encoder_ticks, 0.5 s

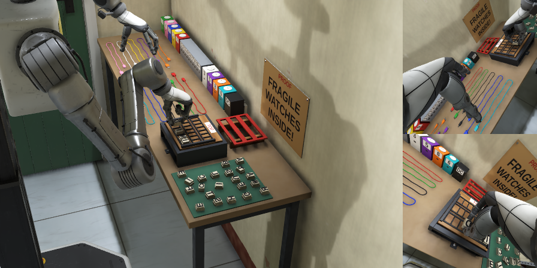R joints 25 7 -60 115 -5 -105 65, 474 43 104, -7 1 -100, 100 1 -7, 10, tips 15 32 134, 16 68 135, 7 49 67, -12 46 60. L joints 12 105 -32 127 -102 29 -161, 425 359 238, 0 0 -100, -91 42 0, 104, tips 9 10 133, 25 -112 135, 6 -113 135, -11 -113 131. Torso joints 819. Base. Camera 37 -1388 1048, 29 78 -56, 94 -34 0
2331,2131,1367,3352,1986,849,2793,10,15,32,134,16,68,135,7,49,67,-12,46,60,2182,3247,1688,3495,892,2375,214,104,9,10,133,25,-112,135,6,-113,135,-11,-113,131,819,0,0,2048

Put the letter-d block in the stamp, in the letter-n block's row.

2315,2134,1356,3319,1972,885,2806,0,15,40,132,17,61,134,7,49,67,-12,46,60,2182,3247,1688,3495,892,2375,213,104,9,10,133,25,-112,135,6,-113,135,-11,-113,131,819,0,0,2048
